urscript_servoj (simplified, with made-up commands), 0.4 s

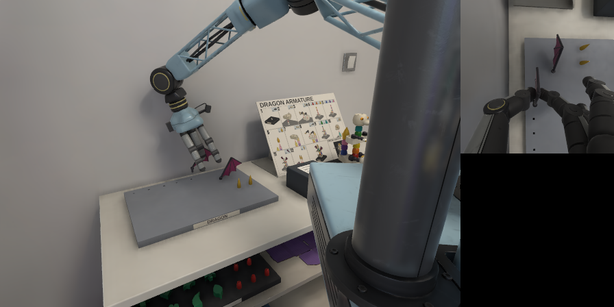R joints -27 59 44 79 -55 74 -131, 582 554 108, 13 -27 -95, -82 -57 5, 0, tips 0 -12 175, 30 95 176, 0 8 178, -30 95 176. Torso joints 516. Camera -233 291 409, 93 17 -34, 17 -98 -4
servoj([-0.4719, 1.0363, 0.7670, 1.3860, -0.9576, 1.2829, -2.2815])
rq_move(255)
set_thumb([0.000, -0.012, 0.175])
set_index([0.030, 0.095, 0.176])
set_middle([0.000, 0.008, 0.178])
set_ring([-0.030, 0.095, 0.176])
set_torso([0.516])

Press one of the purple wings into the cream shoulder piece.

servoj([-0.3619, 0.9233, 0.7460, 1.4795, -0.7689, 1.3070, -1.9737])
set_thumb([0.000, 0.005, 0.167])
set_middle([0.000, -0.019, 0.162])
